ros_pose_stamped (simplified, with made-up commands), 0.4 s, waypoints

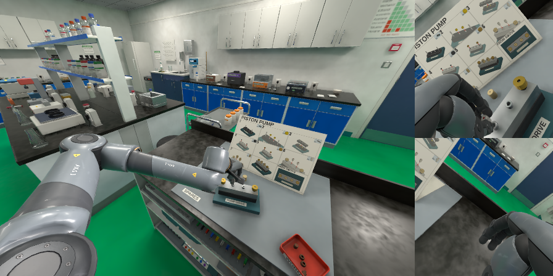R 489 -415 222, 0 1 -100, 97 -22 0, 56, tips 17 11 124, 27 83 125, 6 83 124, -16 83 121. L 552 99 125, 6 -1 -100, -97 24 -7, 0, tips 16 -40 123, 25 -60 125, 6 -53 123, -14 -43 57. Base. Camera 133 36 585, 78 34 -52, 40 -92 0
right_pose: {position: {x: 0.4887, y: -0.4145, z: 0.2216}, orientation: {x: -0.782, y: -0.624, z: -0.003, w: 0.004}}
right_gripper: {position: 0.0559}
right_thumb: {thumb_x: 0.0169, thumb_y: 0.0106, thumb_z: 0.1239}
right_index: {index_x: 0.0268, index_y: 0.0827, index_z: 0.1248}
right_middle: {middle_x: 0.0056, middle_y: 0.0833, middle_z: 0.1243}
right_ring: {ring_x: -0.0159, ring_y: 0.0835, ring_z: 0.1213}
left_pose: {position: {x: 0.5519, y: 0.0992, z: 0.1246}, orientation: {x: -0.616, y: 0.787, z: -0.026, w: 0.021}}
left_gripper: {position: 0.0003}
left_thumb: {thumb_x: 0.0164, thumb_y: -0.0396, thumb_z: 0.1231}
left_index: {index_x: 0.0246, index_y: -0.0598, index_z: 0.1249}
left_middle: {middle_x: 0.0056, middle_y: -0.0530, middle_z: 0.1235}
left_ring: {ring_x: -0.0136, ring_y: -0.0430, ring_z: 0.0568}
base: {forward: 0.0000, left: 0.0000, turn_left: 0.000}

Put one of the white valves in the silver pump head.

right_pose: {position: {x: 0.4888, y: -0.4146, z: 0.2215}, orientation: {x: -0.782, y: -0.624, z: -0.003, w: 0.004}}
right_gripper: {position: 0.0557}
right_thumb: {thumb_x: 0.0170, thumb_y: 0.0106, thumb_z: 0.1239}
right_index: {index_x: 0.0270, index_y: 0.0825, index_z: 0.1248}
right_middle: {middle_x: 0.0056, middle_y: 0.0831, middle_z: 0.1242}
right_ring: {ring_x: -0.0154, ring_y: 0.0837, ring_z: 0.1213}
left_pose: {position: {x: 0.5517, y: 0.0988, z: 0.1145}, orientation: {x: -0.613, y: 0.789, z: -0.025, w: 0.017}}
left_gripper: {position: 0.0000}
left_thumb: {thumb_x: 0.0188, thumb_y: -0.0503, thumb_z: 0.1194}
left_index: {index_x: 0.0236, index_y: -0.0503, index_z: 0.1218}
left_middle: {middle_x: 0.0056, middle_y: -0.0535, middle_z: 0.1235}
left_ring: {ring_x: -0.0134, ring_y: -0.0426, ring_z: 0.0568}
